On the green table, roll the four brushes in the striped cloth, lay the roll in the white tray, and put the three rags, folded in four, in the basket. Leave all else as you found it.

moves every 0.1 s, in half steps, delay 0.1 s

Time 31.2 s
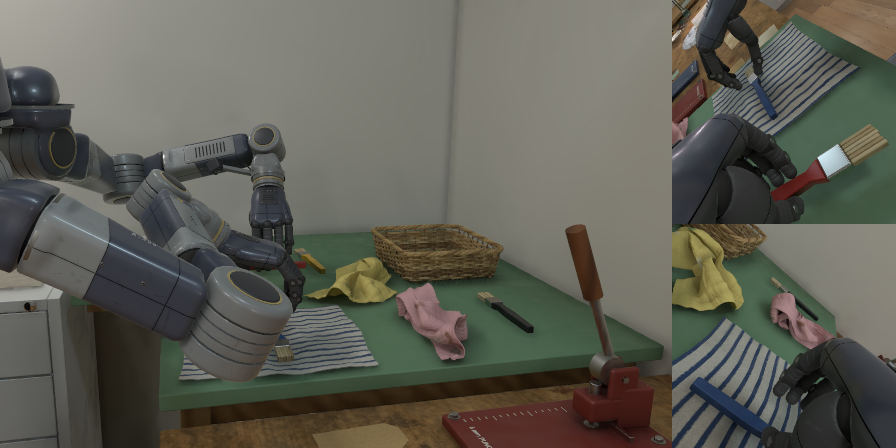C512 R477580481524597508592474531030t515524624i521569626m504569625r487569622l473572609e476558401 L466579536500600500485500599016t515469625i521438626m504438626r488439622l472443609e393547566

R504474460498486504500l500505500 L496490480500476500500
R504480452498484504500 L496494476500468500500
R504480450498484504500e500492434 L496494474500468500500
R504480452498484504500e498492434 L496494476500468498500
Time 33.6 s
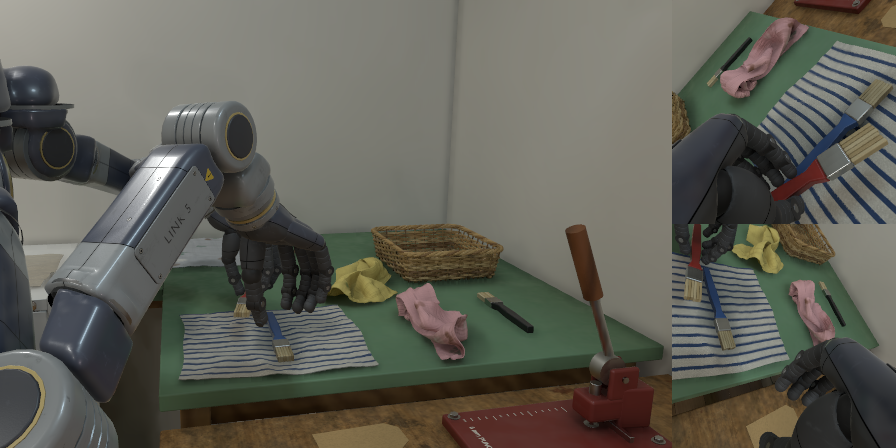C512 R484562425501600501552498585039t515520624i521575626m504574625r487575622l473577609e453555341 L467579493500600500400500498016t515469625i521438626m504438626r488439622l472443609e406549562

Le518498492
R498498500
R498498502500500500500
hold
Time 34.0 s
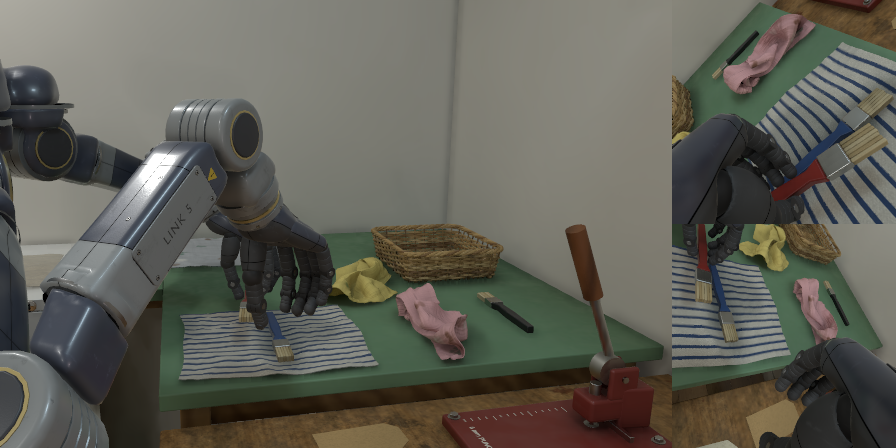C512 R484562423500600500550500587039t515520624i521575626m504574625r487575622l473577609e451555340 L467580491500600500400500492016t515469625i521438626m504438626r488439622l472443609e413548560

hold
hold
R498500502
hold
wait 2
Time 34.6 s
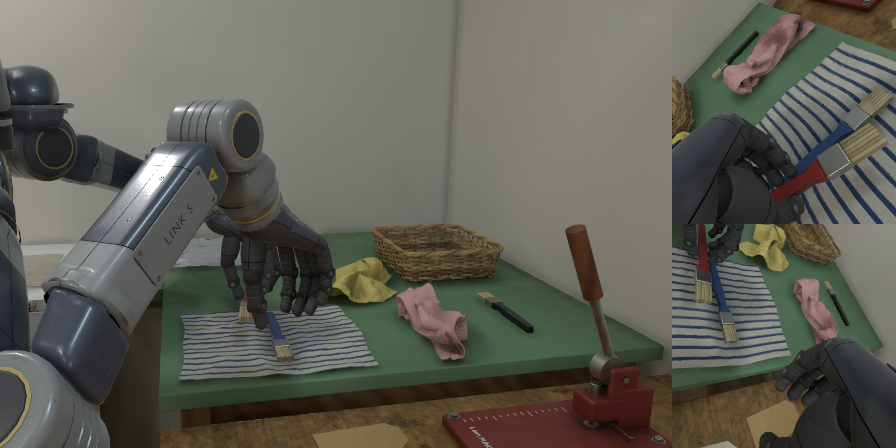C512 R485562423500600500550500587039t515520624i521575626m504574625r487575622l473577609e452555340 L467579491500600500400500492016t515469625i521438626m504438626r488439622l472443609e412548560

L502510478500490500500
L506522456500480500500
L508528448500476498500
L508528452500478498500
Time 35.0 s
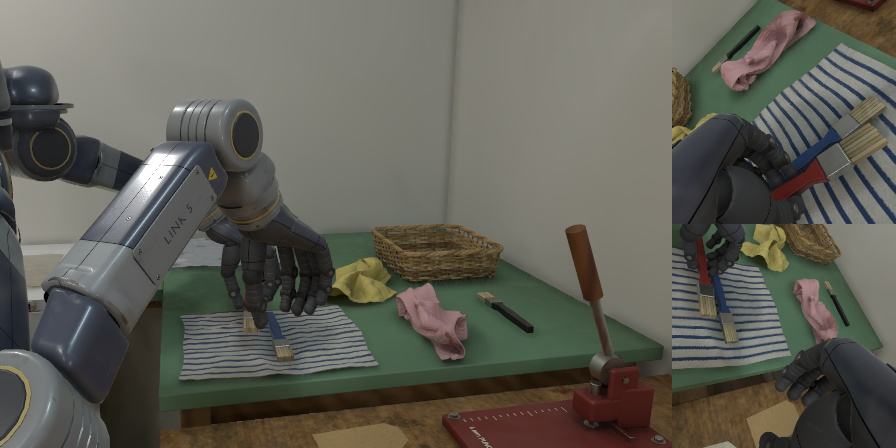C512 R484562423500600500550500587039t515520624i521575626m504574625r487575622l473577609e452555340 L468583485499600500402499483016t515469625i521438626m504438626r488439622l472443609e419550555

L504520470500486500500e538508466
L500514488
L498512498
L498512498
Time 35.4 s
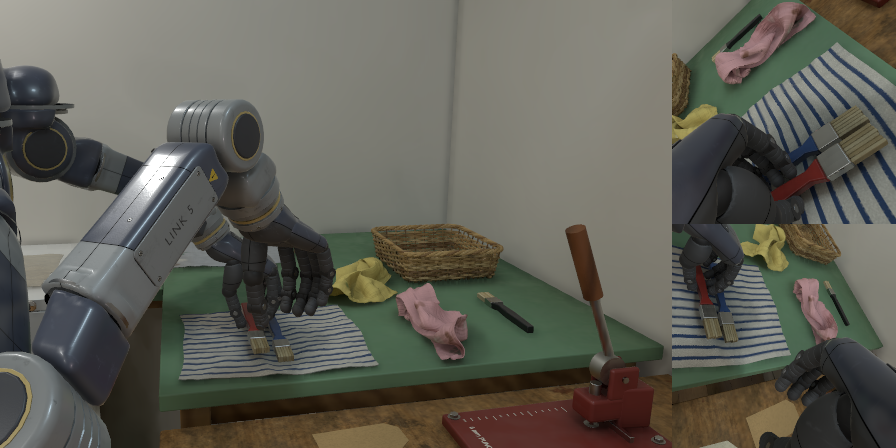C512 R485562423500600500550500587039t515520624i521575626m504574625r487575622l473577609e452555340 L470588479500600500403500474016t515469625i521438626m504438626r488439622l472443609e428553547

L498512498
L498510496
L498506498
hold
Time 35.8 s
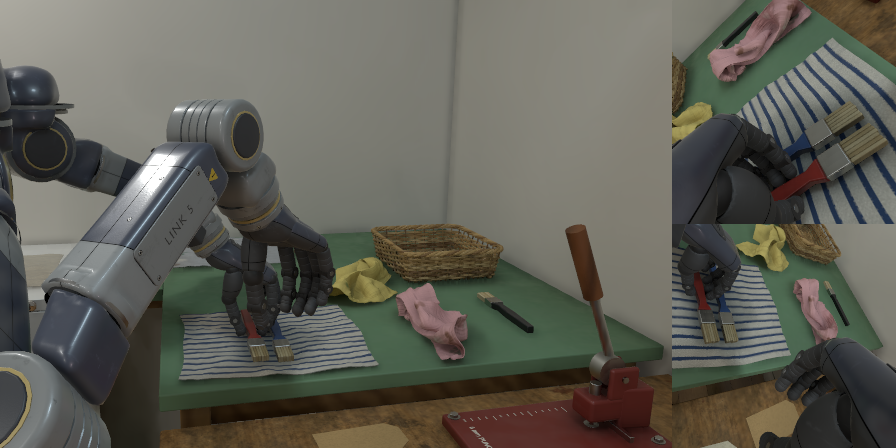C512 R485562423500600500550500587039t515520624i521575626m504574625r487575622l473577609e452555340 L470590479500600500403500474016t515469625i521438626m504438626r488439622l472443609e428554547

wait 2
Lt500485496
hold
L498500502
hold
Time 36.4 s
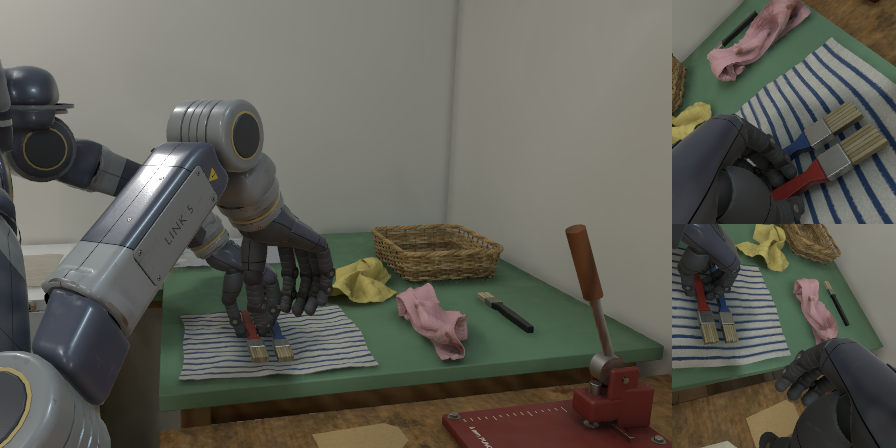C512 R485562423500600500550500587039t515520624i521575626m504574625r487575622l473577609e452555340 L470590479500600500403500474016t515469625i521438626m504438626r488439622l472443609e428554547

hold
hold
L498500500
L498504500t500489497i500508498r500502499
Lt500496499i500503499m500501499r500501500
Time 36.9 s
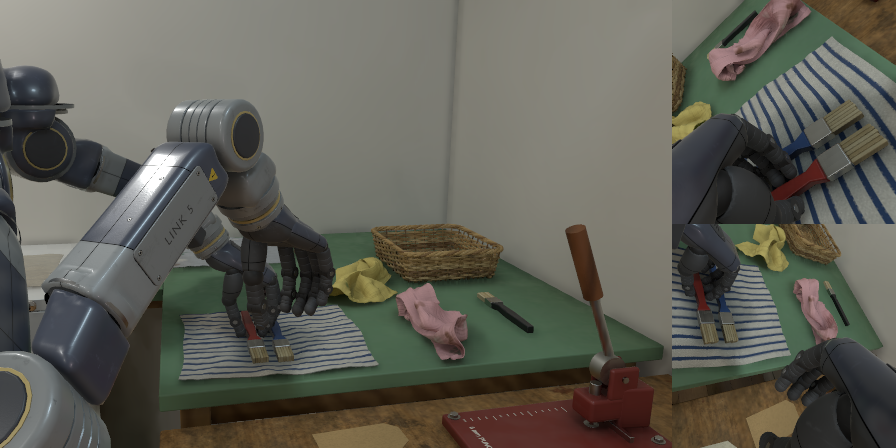C512 R485562423500600500550500587039t515520624i521575626m504574625r487575622l473577609e452555340 L470590479500600500403500474016t515469625i521438626m504439625r488440622l472443609e427554547

Lt500501500i500499500m500499500r500499500l500499500
Lt500502500i500497500m500497500r500497500l500497500
Lt500502500i500497500m500496501r500497500
hold
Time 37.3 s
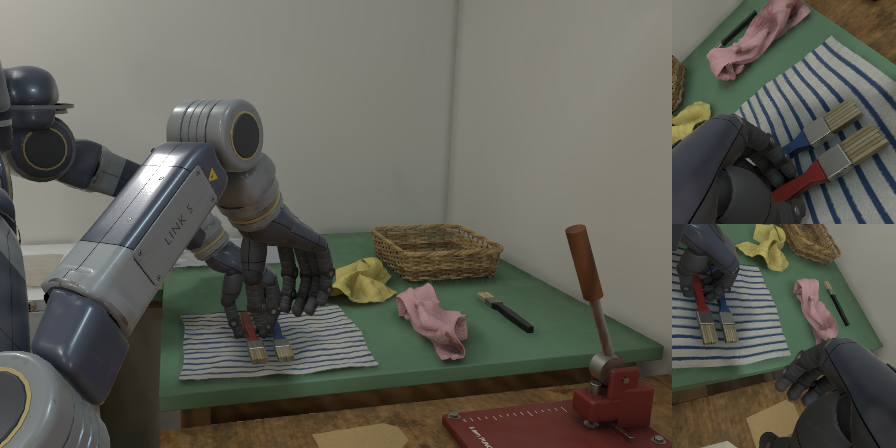C512 R485562423500600500550500587039t515520624i521575626m504574625r487575622l473577609e452555340 L470591479500600500403500474020t515472625i521436626m504437625r487438622l472441609e427554547

Ll500499500
hold
hold
L498484502m500497500
L498466502
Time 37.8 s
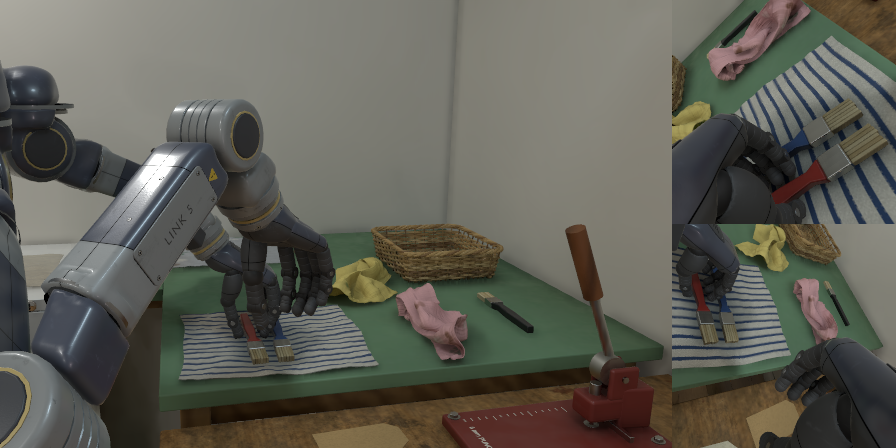C512 R485562423500600500550500587039t515520624i521575626m504574625r487575622l473577609e452555340 L470589479500600500403500474023t515473625i521435626m504435626r487436622l472439609e427554547

L498458500t500499500m500501500r500499500l500494500
L498460504t500502500i500497500m500498500r500495500l500491500e510478502
L502464534t500504500i500496500m500497500r500494500l500491500
L508468566l501494500
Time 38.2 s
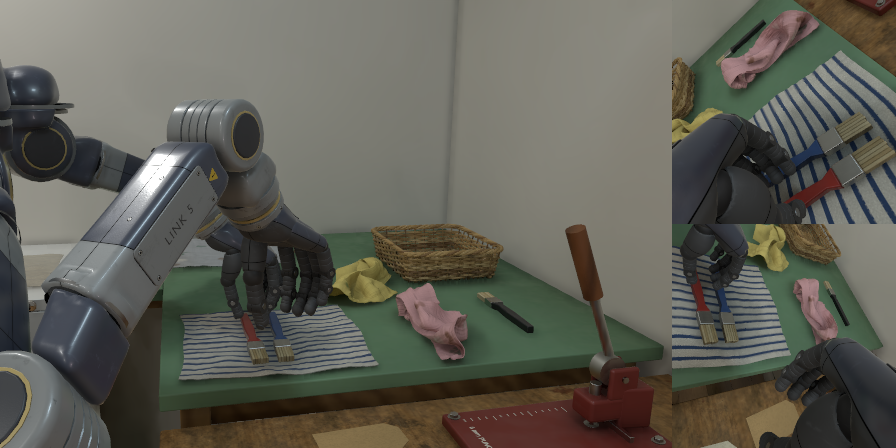C512 R485562423500600500550500587039t515520624i521575626m504574625r487575622l473577609e452555340 L470582480500600500403500474025t515473625i521433626m504434626r487434622l472433609e429551547

L510468580500498500500t500502500
L510468582e434484552
L510470582e434484542
L510472582500498500500t500500499i500500499e432490538
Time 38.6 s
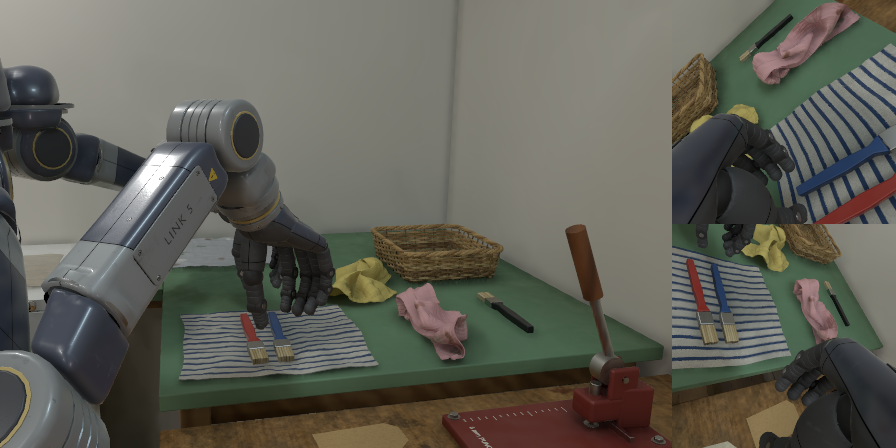C512 R485562423500600500550500587039t515520624i521575626m504574625r487575622l473577609e452555340 L472575497500600500404500473030t515476625i521431626m504431626r487430622l473429609e417547558

L512482586e428496532
L514492594500498498500e424504524
L514498598500496498500e426506518
L512500598
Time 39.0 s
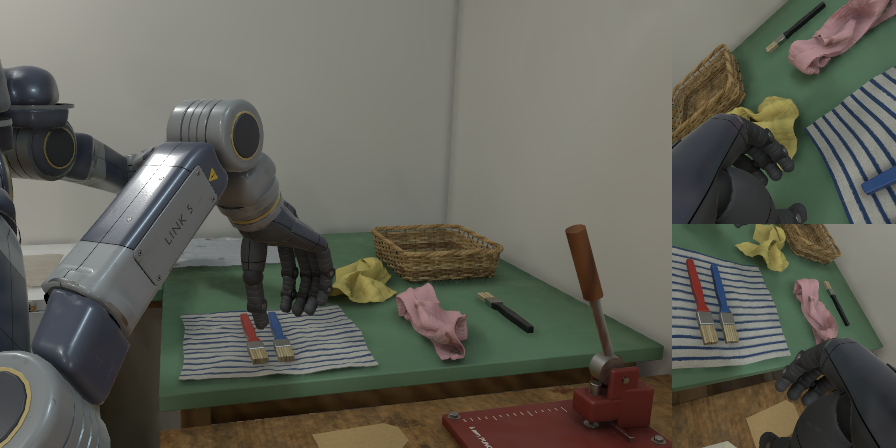C512 R485562423500600500550500587039t515520624i521575626m504574625r487575622l473577609e452555340 L475572517500600500404500472030t515476624i521431625m504431626r487430622l473429609e401547564

L512500596500498500500
L514500596
L514498596500498500500e462496506
L514498598502496500500e470492506
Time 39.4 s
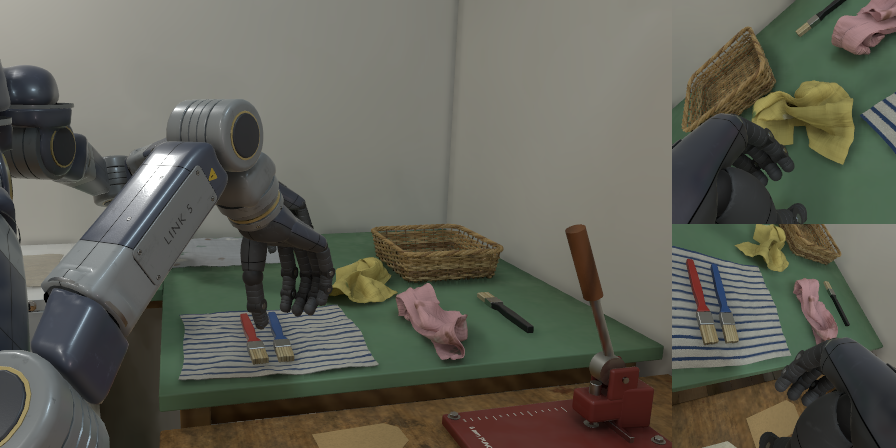C512 R485562423500600500550500587039t515520624i521575626m504574625r487575622l473577609e452555340 L478572541500600499404499470030t515476624i521431625m504431626r487430622l473429609e386548566

L514498598e482496502
L514498596e486496502
L512500596500498498500e492494502
L512502594500496498500e498494502
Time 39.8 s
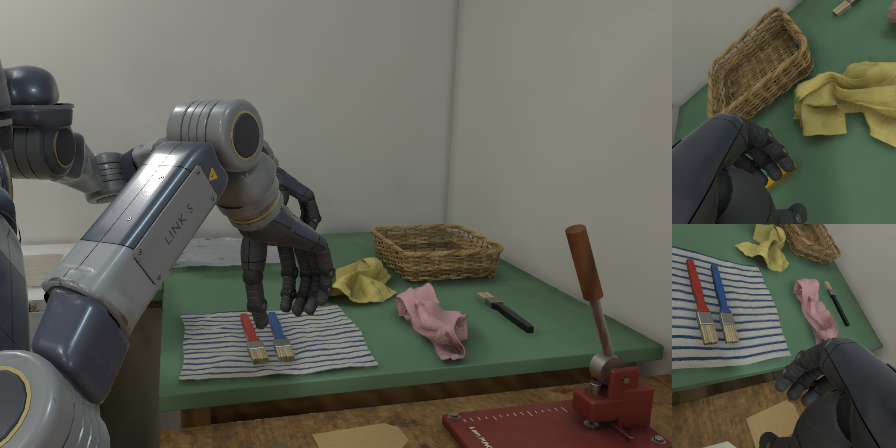C512 R485562423500600500550500587039t515520624i521575626m504574625r487575622l473577609e452555340 L481572563500600500405500469030t515476624i521431625m504431626r487430622l473429609e383546567

L514510578
L514520562
L514528554
L512526550
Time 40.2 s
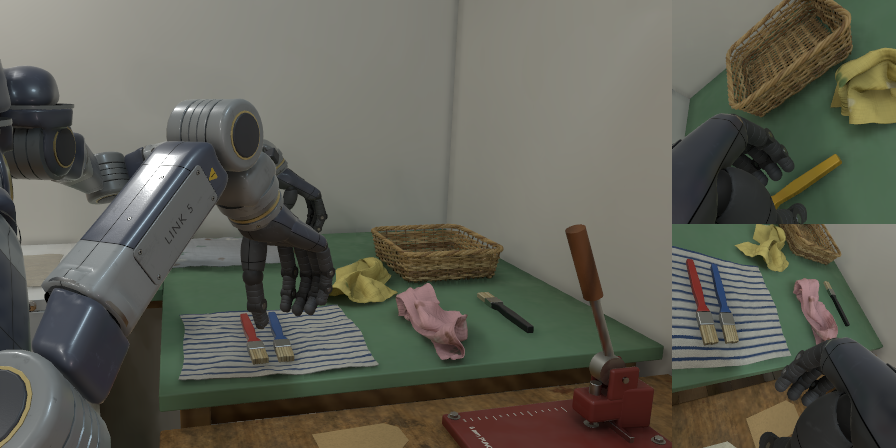C512 R485562423500600500550500587039t515520624i521575626m504574625r487575622l473577609e452555340 L483575577500600500405500468030t515476624i521431625m504431626r487430622l473428609e383547567

L506514530
L500504510
L500498500
hold
L500500498
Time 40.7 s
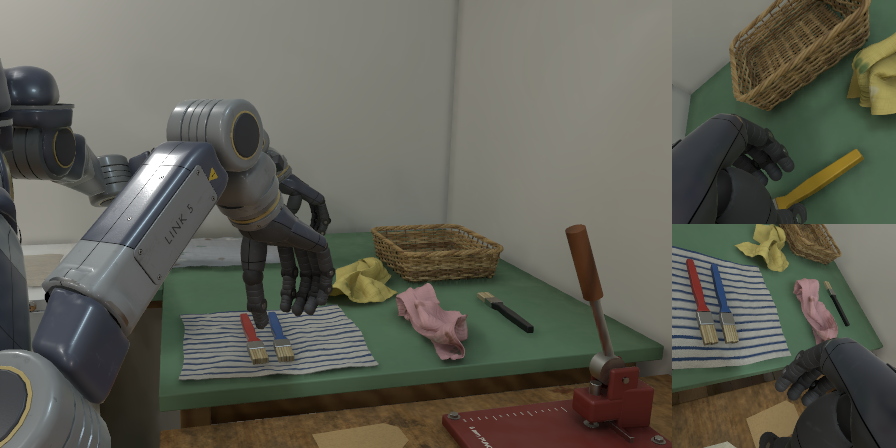C512 R484562423500600500550500587039t515520624i521575626m504574625r487575622l473577609e452555340 L485579583500600500405500468030t515476624i521431625m504431626r487430622l473428609e385548566

L504512502500498500500
L508526506
L510532508500496500500
L508532508e508504498
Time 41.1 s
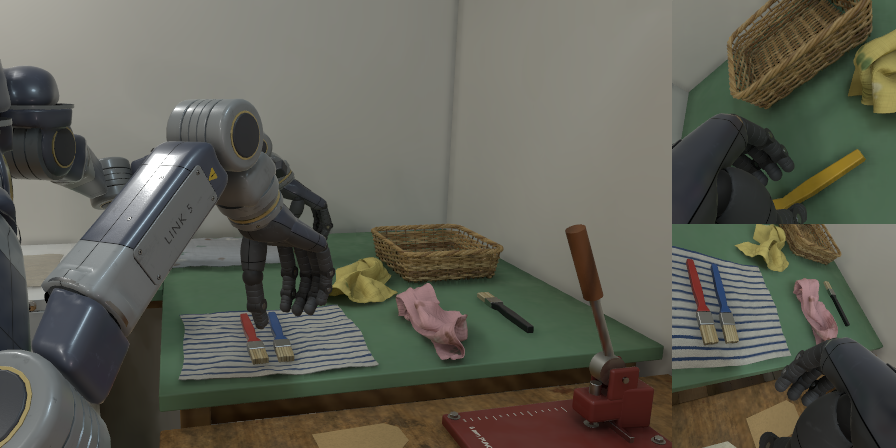C512 R484562423500600500550500587039t515520624i521575626m504574625r487575622l473577609e452555340 L486582584500600500406500467030t515476624i521431625m504431626r487430622l473428609e386549566

L504526504e504504498
L500518500500498500500
L498516498
L498514498
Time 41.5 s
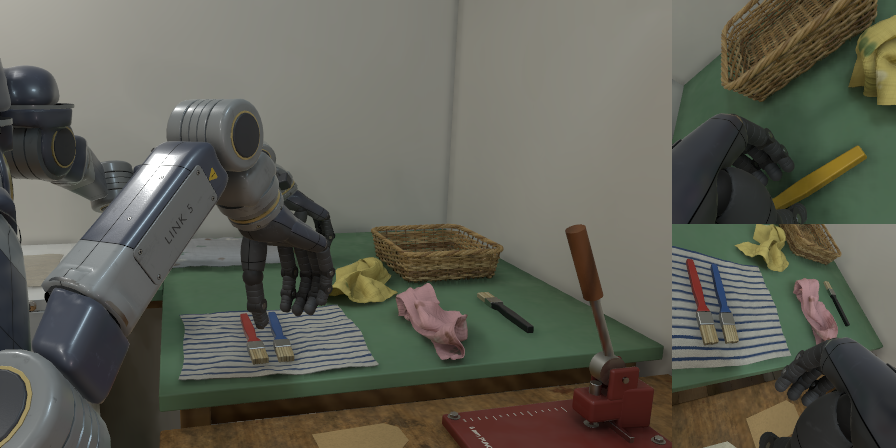C512 R484562423500600500550500587039t515520624i521575626m504574625r487575622l473577609e452555340 L487588585500600499406500465030t515476624i521431625m504431626r487430622l473428609e387551565

L498514500
L498512500
L498508498
hold
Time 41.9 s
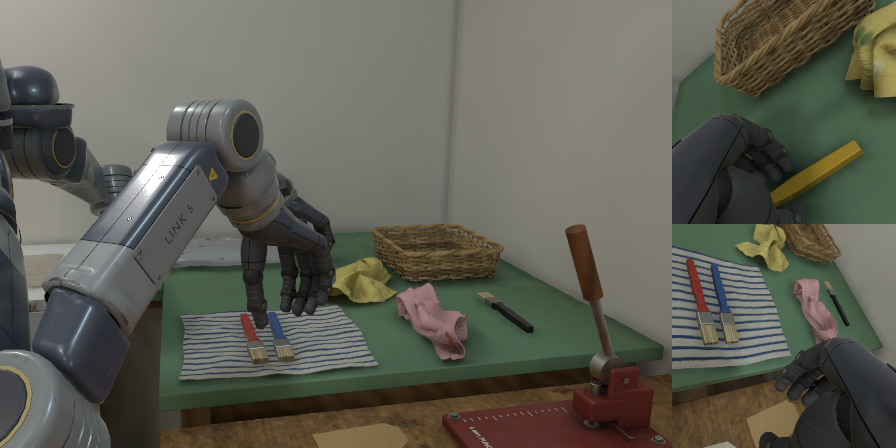C512 R484562423500600500550500587039t515520624i521575626m504574625r487575622l473577609e452555340 L487591585500600500406500465030t515476624i521431625m504431626r487430622l473428609e386553564

hold
Lt500496500i500503500m500505500r500505500l500504500
Li500504500l500505500
Lt500496500m500505500r500505500
Lt500496500i500504500m500505500r500505500l500505500
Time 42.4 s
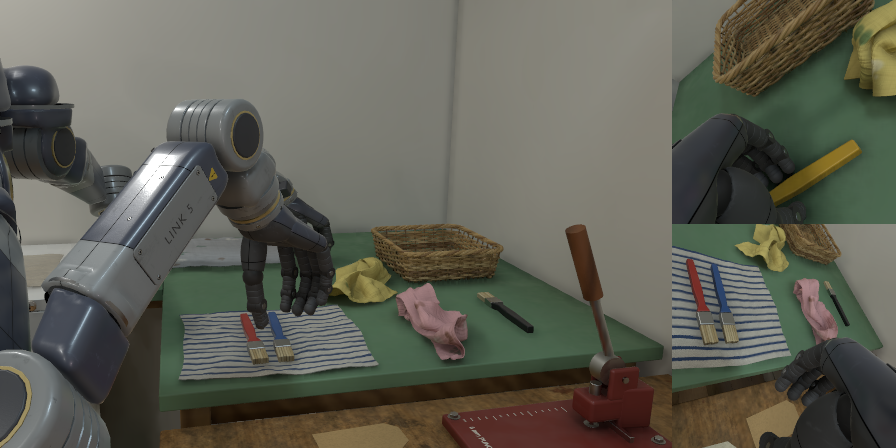C512 R484562423500600500550500587039t515520624i521575626m504574625r487575622l473577609e452555340 L487591585500600500406500465025t515474624i521433625m504434625r487434622l473432609e386553564

Li500504500m500505500r500505500l500505500
Lt500496500i500504500m500506500r500506500l500505500
Lt500501500i500504500m500500499r500501500l500505500
Li500504500l500505500
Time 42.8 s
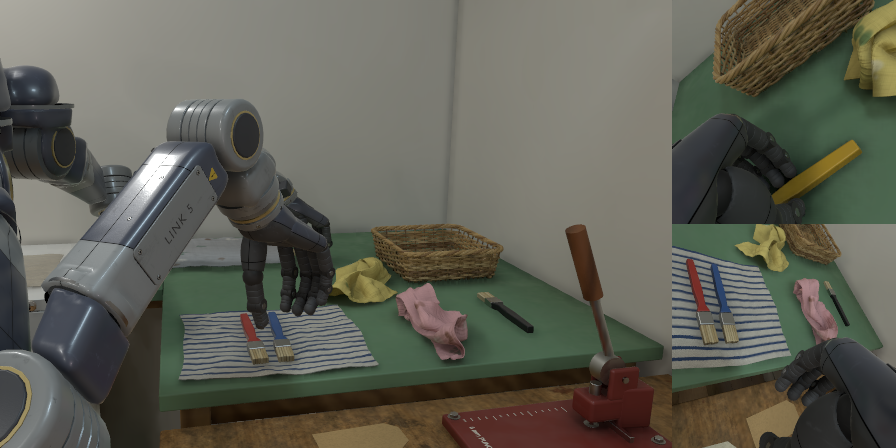C512 R484562423500600500550500587039t515520624i521575626m504574625r487575622l473577609e452555340 L487591585500600500406500465018t515472625i521438625m504439626r487439622l473437609e386553564

Li500502500m500499499l500505500
Lt500492499m500504500r500502499l500502500
Lt501486497i500503499m500505500
Lt501482496i500506498m500506499
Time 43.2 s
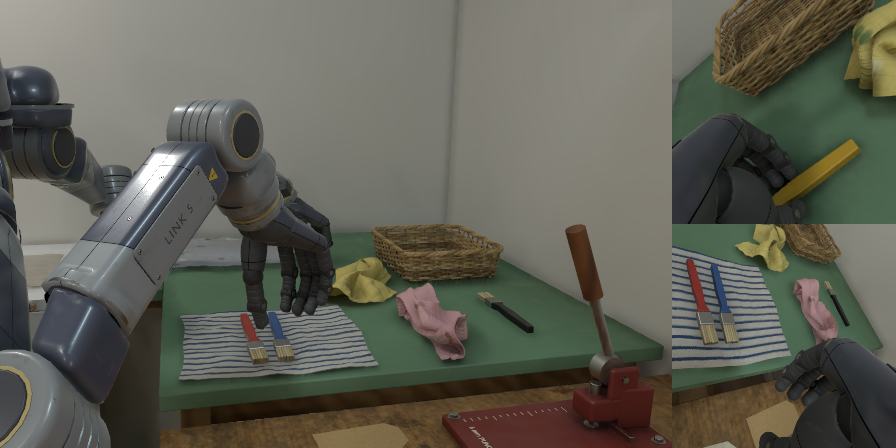C512 R485562423500600500550500587039t515520624i521575626m504574625r487575622l473577609e452555340 L487591585500600500406500465018t515473625i521439626m504439625r487439622l472443609e386553564

Lt501484496
Li499508497m501507497r501502499l500501500
hold
hold
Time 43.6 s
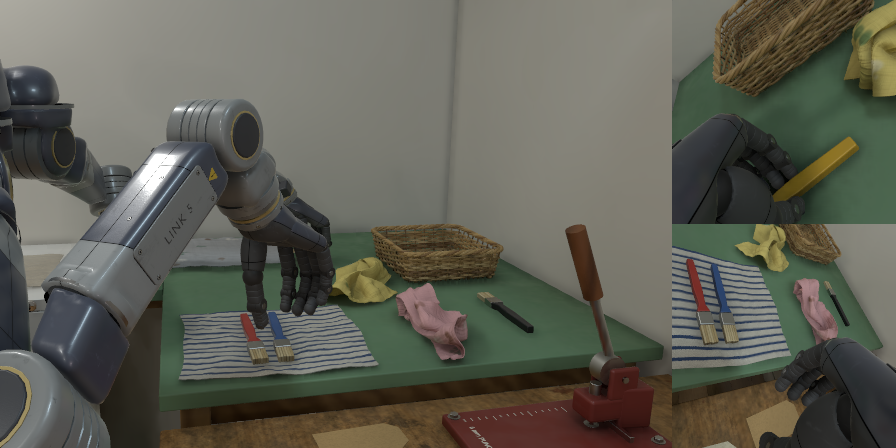C512 R484562423500600500550500587039t515520624i521575626m504574625r487575622l473577609e452555340 L487591585500600500406500465015t515470625i521439625m504440626r487440621l472443609e386553564

L500488500
L498480500
L498474498r499500500
L498472494
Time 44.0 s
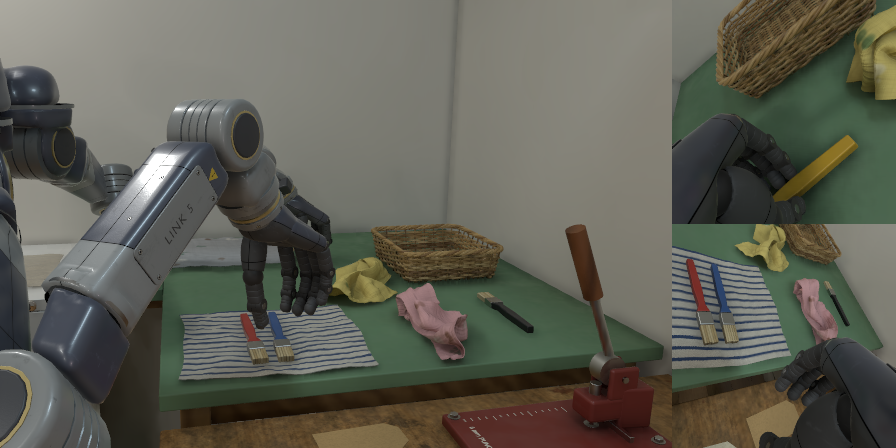C512 R485562423500600500550500587039t515520624i521575626m504574625r487575622l473577609e452555340 L487590585500600499406499465015t516470625i520439625m504440626r488440621l472444609e387552565

L492464476502502500500
L484456458502504500500
L478450448500504500500e486482508
L480452442498504500500e488480508
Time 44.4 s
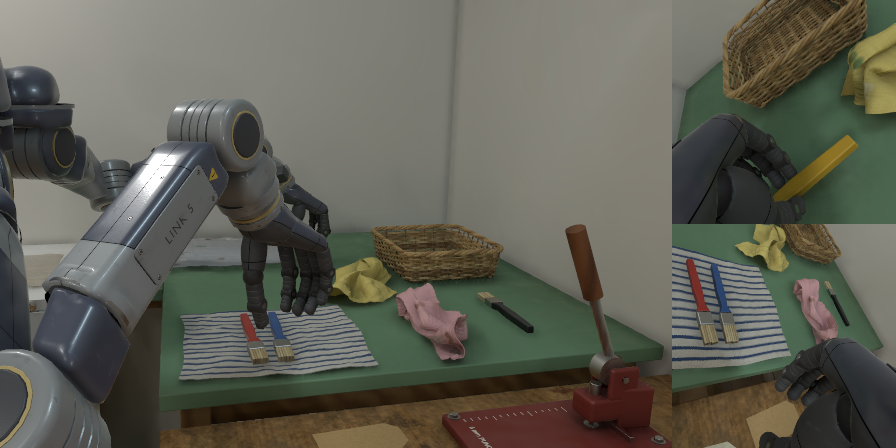C512 R485562423500600500550500587039t515520624i521575626m504574625r487575622l473577609e452555340 L486582580500600500406500466015t516470625i520439625m504440626r487440621l472444609e385550566

L490470426500504500500e500488504
L498488408e514502498
L502498398500502500500e520504498
L502498398498504500500
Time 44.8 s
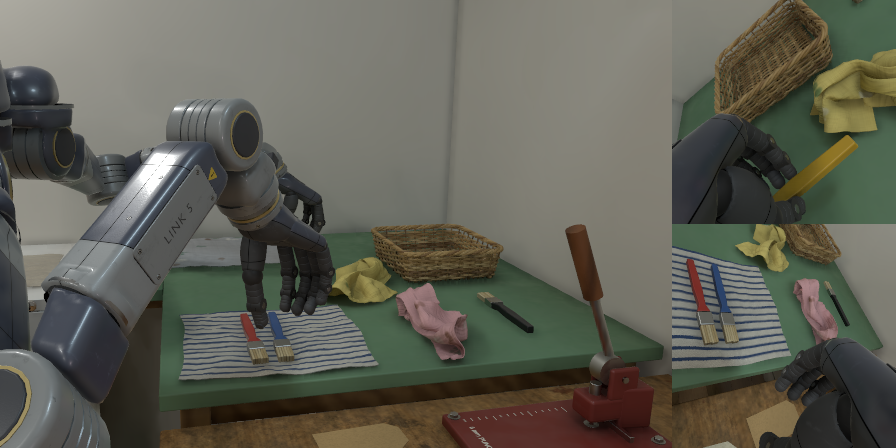C512 R484562423500600500550500587039t515520624i521575626m504574625r487575622l473577609e452555340 L484576564500600500405500468015t516470625i520439625m504440626r487440621l472444609e385548566

L502496398
L500498400500502502500
L500498400500502502500e548496494
L502498400500504500500e552492492
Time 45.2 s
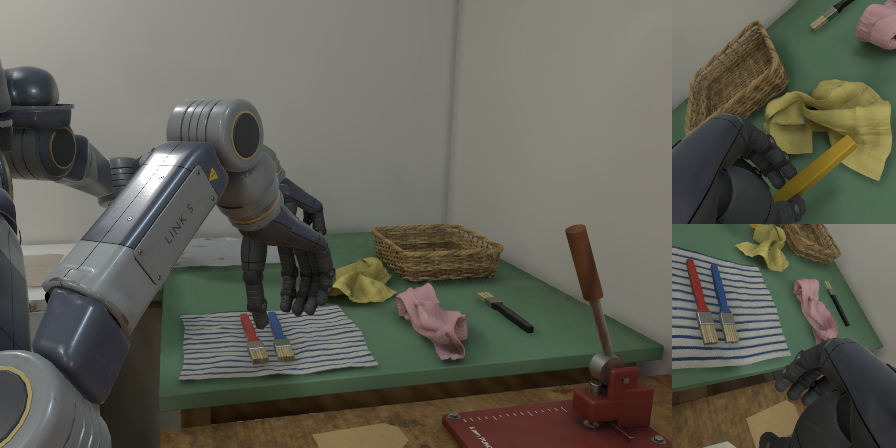C512 R485562423500600500550500587039t515520624i521575626m504574625r487575622l473577609e452555340 L485575539500600500405500470015t516470625i520439625m504440626r487440621l472444609e394548565

L502496400t499485495e558494488
L500496398500504500500e566496482
L502496398e572494478
L502498400498502500500e576494470
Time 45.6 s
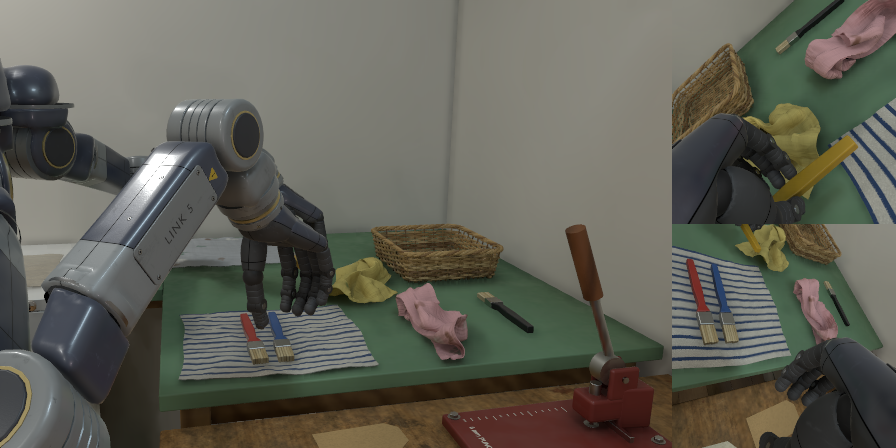C512 R485562423500600500550500587039t515520624i521575626m504574625r487575622l473577609e452555340 L486575517500600500404500473015t515470624i520439625m504440626r487440621l472444609e408547562

L502498400498502500500e578496462
L502498402500504500500e576492460
L502508418
L502520438
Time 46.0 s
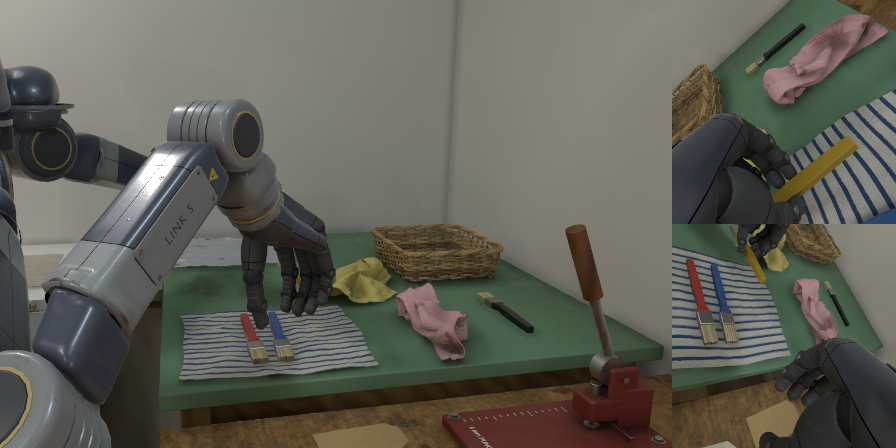C512 R485562423500600500550500587039t515520624i521575626m504574625r487575622l473577609e452555340 L487575498500600500403500474015t515470624i520439625m504440626r487440621l472444609e421546556

L504526446
L504526446
L504526446e536504462
L504524450
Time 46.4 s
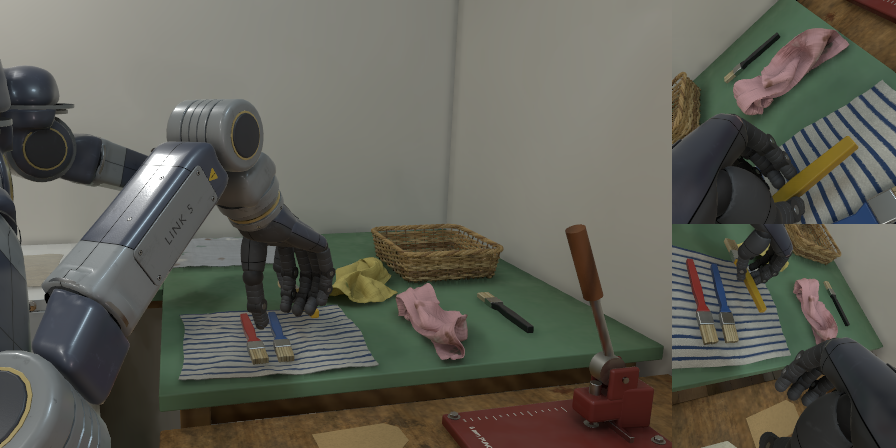C512 R485562423500600500550500587039t515520624i521575626m504574625r487575622l473577609e452555340 L488580485500600500403500475015t515470624i520439625m504440626r487440621l472444609e430548548

L502514468
hold
hold
hold
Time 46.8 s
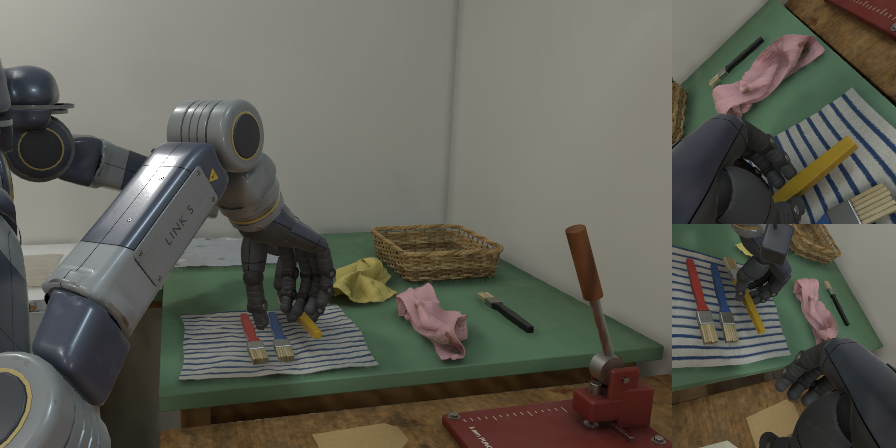C512 R485562423500600500550500587039t515520624i521575626m504574625r487575622l473577609e452555340 L489583478500600500403500475015t515470624i520439625m504440626r487440621l472444609e435549543

hold
L496510502i500507498m500508497r501500500
L492522504
L492528504
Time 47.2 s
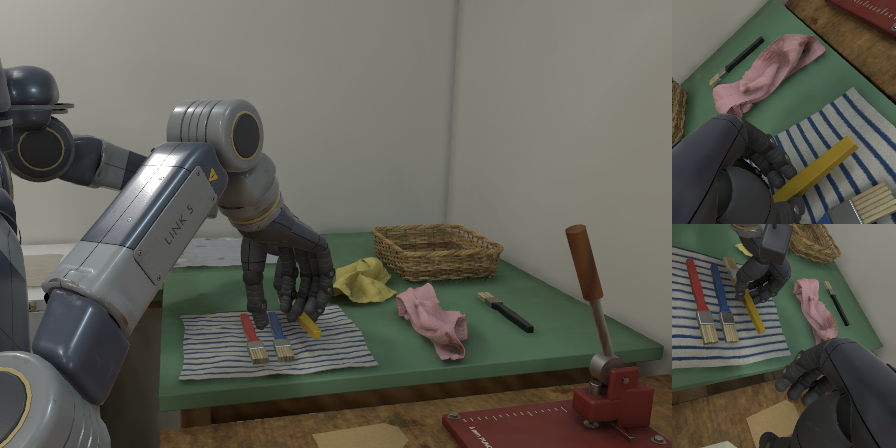C512 R485562423500600500550500587039t515520624i521575626m504574625r487575622l473577609e452555340 L489585478500600500403500475015t515470624i521439625m504440626r487440621l472444609e434550543

L492526504
L490516502
L488504498
L486498498
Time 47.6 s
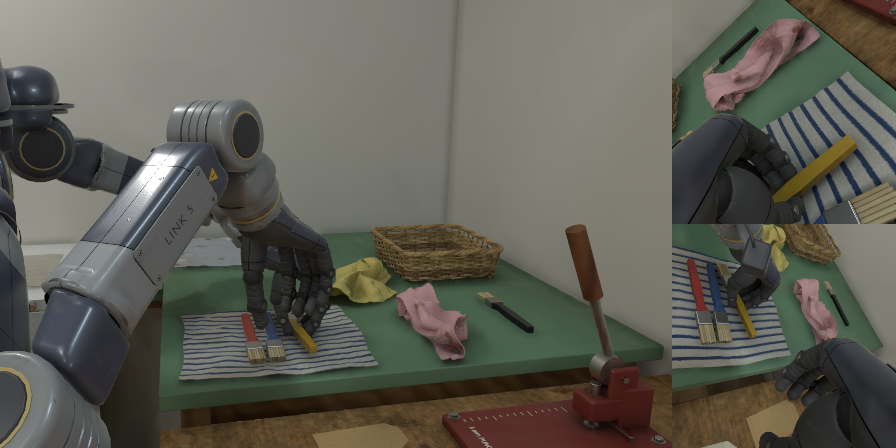C512 R485562423500600500550500587039t515520624i521575626m504574625r487575622l473577609e452555340 L488590479500600500403500475015t515470624i521439625m504440626r488440621l472444609e432552544

L486498498
L486500498
L486500498
L486500496
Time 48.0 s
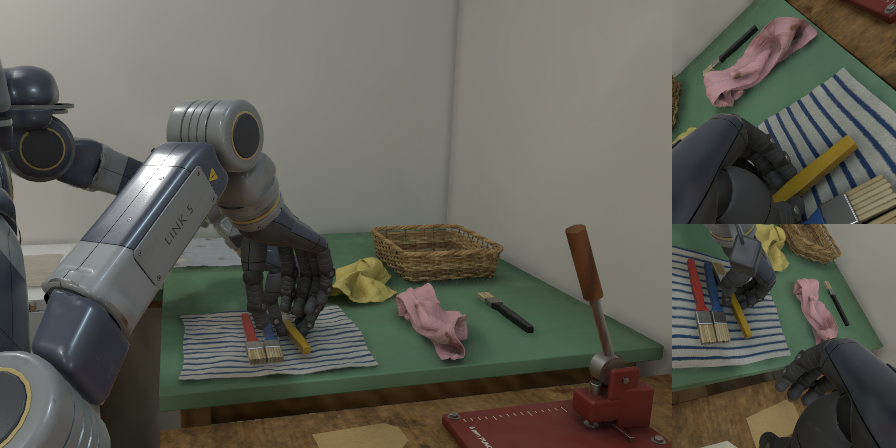C512 R485562423500600500550500587039t515520624i521575626m504574625r487575622l473577609e452555340 L485590478500600500403500475015t515470624i521439625m504440626r488440621l472444609e431553544

L488500496e502496500
L492500498
hold
hold
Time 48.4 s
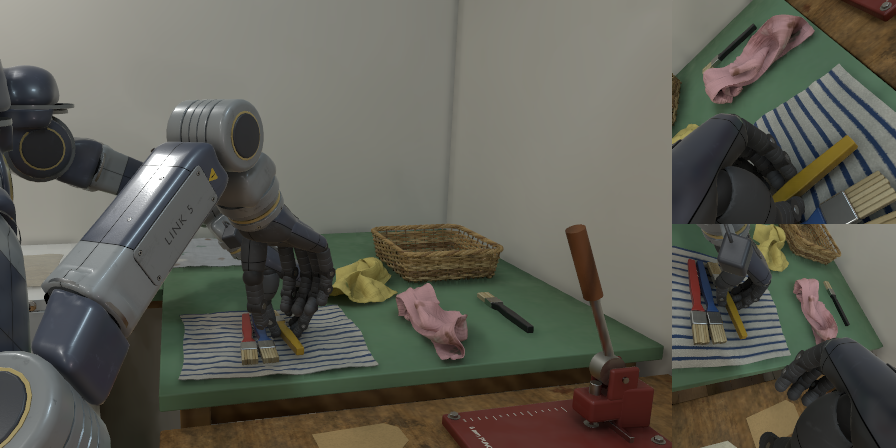C512 R485562423500600500550500587039t515520624i521575626m504574625r487575622l473577609e452555340 L483590478500600500403500475015t515470624i521439625m504440626r488440621l472444609e431553544

L498476500500504500500
L494458498500506500500
L482468494500508498500
L468490492500508500500m501509496r500501500
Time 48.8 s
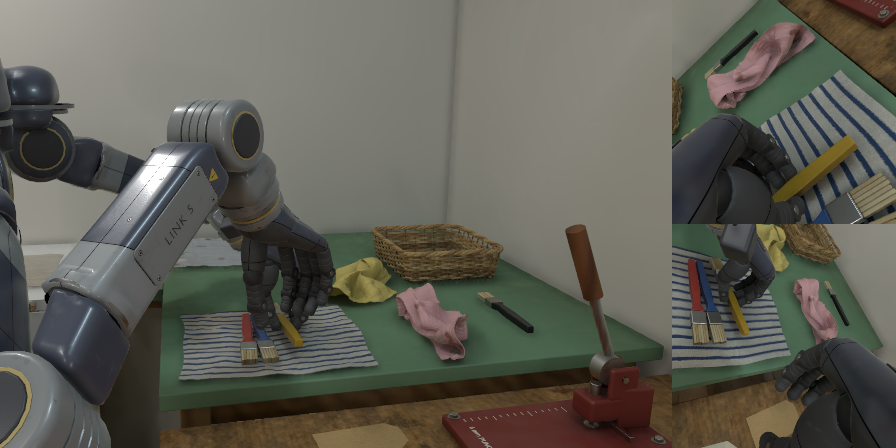C512 R485562423500600500550500587039t515520624i521575626m504574625r487575622l473577609e452555340 L482584477500600500403500478015t515470624i521439625m504440626r488440621l472444609e432551544

L460498492500506500500e496500504
L460500490500506500500e498498502
L460500490500506500500
L462500492500506500500
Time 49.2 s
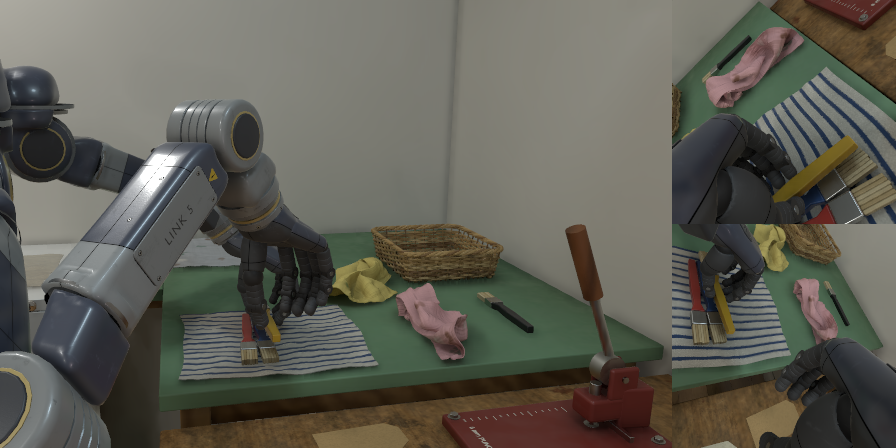C512 R485562423500600500550500587039t515520624i521575626m504574625r487575622l473577609e452555340 L475584475500600500401500483015t515470624i521439625m504440626r488440621l472444609e431551545

L476502496
L490506498
L496510498
L496510500
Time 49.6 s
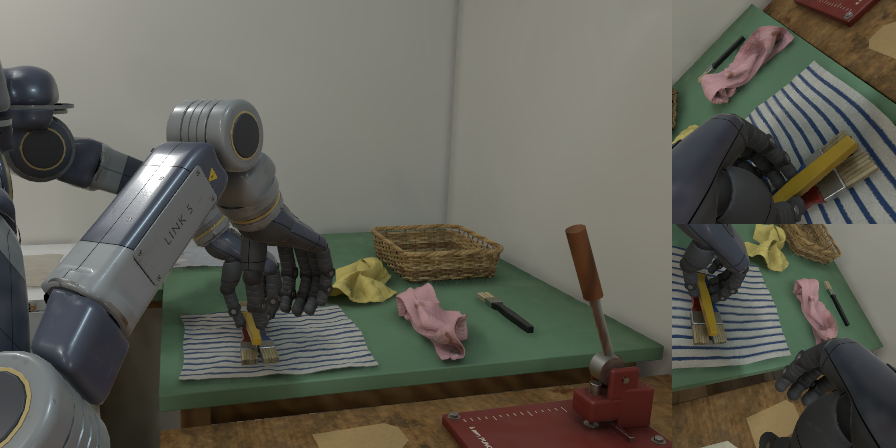C512 R485562423500600500550500587039t515520624i521575626m504574625r487575622l473577609e452555340 L470585474500600500401500485015t515470624i521439625m504440626r488440621l472444609e431552545

L496508500
L496508500
hold
hold
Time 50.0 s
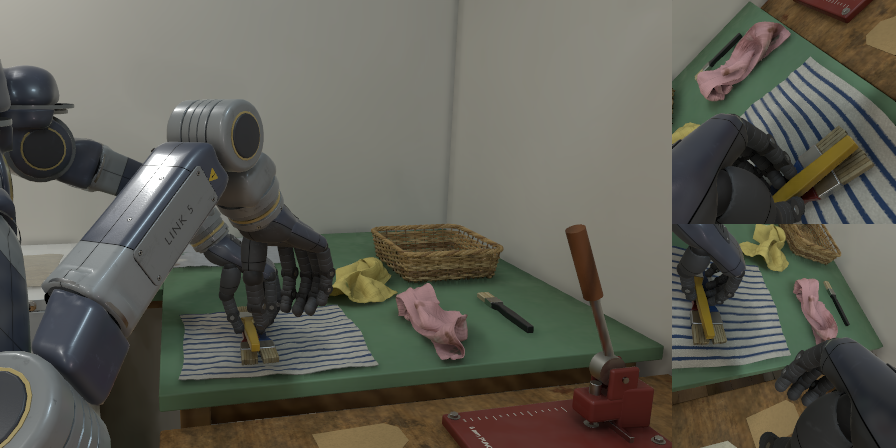C512 R485562423500600500550500587039t515520624i521575626m504574625r487575622l473577609e452555340 L470587474500600500401500485015t515470624i521439625m504440626r488440621l472444609e430553545

hold
L496500500
L496502500t500489497i500506498m500507497
Lt500496499i500502499m500502499
Lt500501500i500499500m500499500r500499500l500499500
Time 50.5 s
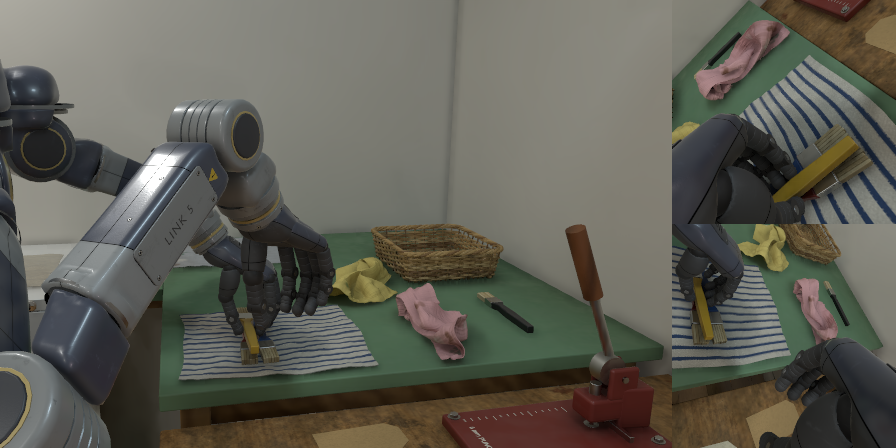C512 R485562423500600500550500587039t515520624i521575626m504574625r487575622l473577609e452555340 L470588474500600500401500485016t515470624i521439625m504440626r488440621l472444609e430554545

Lt500502500i500497500m500498500r500497500l500497500
Lt500502500i500497500m500497500r500496500l500496500
hold
Lm500498500r500498500l500498500
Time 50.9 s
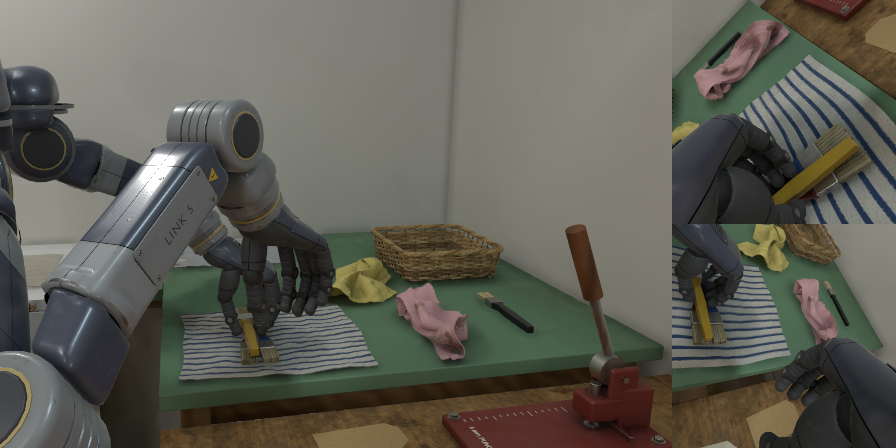C512 R485562423500600500550500587039t515520624i521575626m504574625r487575622l473577609e452555340 L470588474500600500401500485020t515473625i521437625m504438626r488437621l472441609e430554545

Lt500499500m500498500l500492500
Lt500498500r500499500l500493500
hold
hold
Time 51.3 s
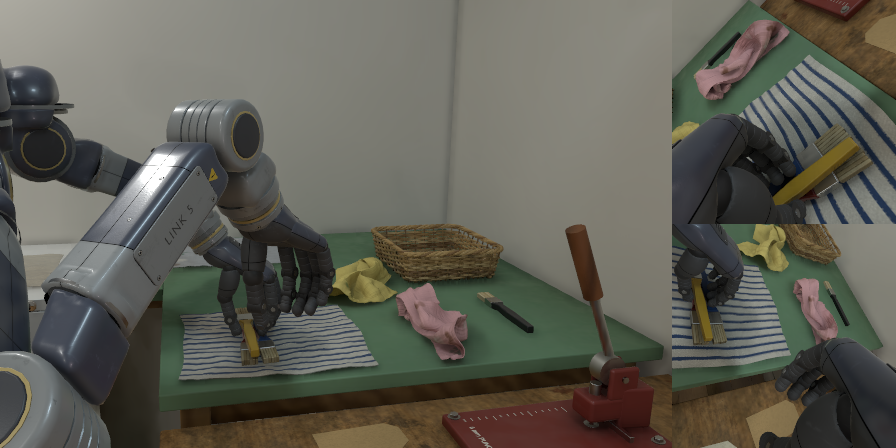C512 R485562423500600500550500587039t515520624i521575626m504574625r487575622l473577609e452555340 L470588474500600500401500485022t515473625i521436625m504435626r488435621l472434609e430554545

hold
L498488500
L496474500
L498470500
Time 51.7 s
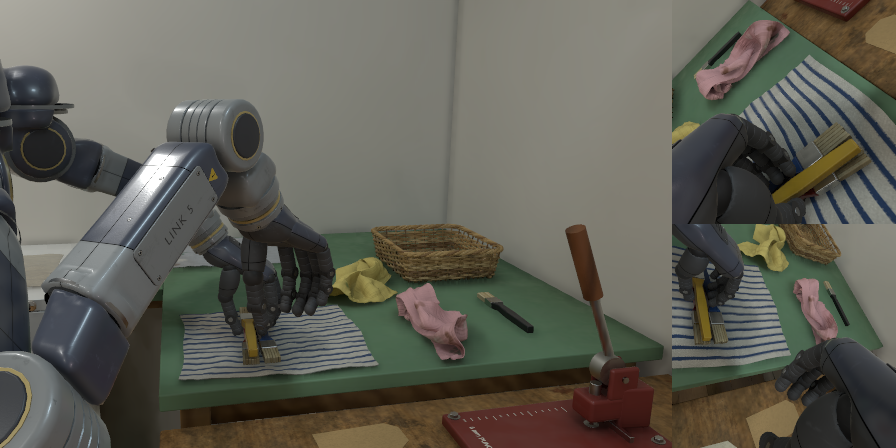C512 R485562423500600500550500587039t515520624i521575626m504574625r487575622l473577609e452555340 L470587474500600500401500485021t515471625i521436625m504435626r488435621l472433609e430553545

L500470506500498500500t500503500i500496500m500496499r500496500l500496500e508482502
L512470536500492498500t500504500i500495500r500495500e488480522
L526468568500486498500m500496500l500496500e466482540
L532468584502484498500e458484546
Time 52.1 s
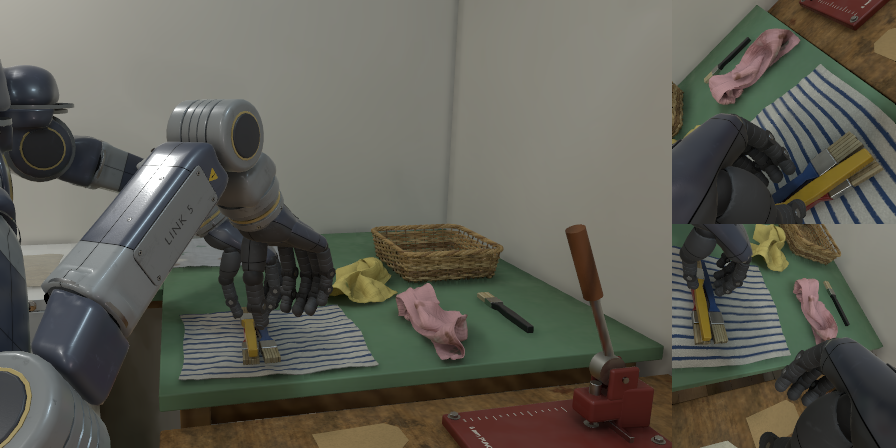C512 R485562423500600500550500587039t515520624i521575626m504574625r487575622l473577609e452555340 L471580476500600500402500482026t515473625i521433625m504432625r488432621l472430609e430550547

L532468586502484498500e458486540
L532470584500484496500e456488536
L532470582500484496500e460488530
L530468582502484496500e466484526
